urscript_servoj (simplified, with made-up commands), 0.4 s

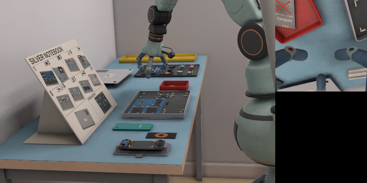R joints 32 22 110 19 26 -87, 429 -263 71, 24 -8 -97, 75 65 13, 53, tips 0 -34 136, 30 17 136, -30 17 136. Torso joints 209. Base. Camera -124 1361 435, 34 -91 -24, -94 -34 -5
servoj([0.5590, 0.3787, 1.9184, 0.3365, 0.4616, -1.5253])
rq_move(161)
set_thumb([0.000, -0.034, 0.136])
set_index([0.030, 0.017, 0.136])
set_middle([-0.030, 0.017, 0.136])
set_torso([0.209])
set_base([0.000, 0.000, 0.0000])

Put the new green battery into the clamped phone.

servoj([0.4144, 0.4813, 1.7070, 0.3501, 0.5840, -1.7425])
rq_move(160)
set_thumb([0.000, -0.035, 0.136])
set_middle([-0.029, 0.017, 0.136])
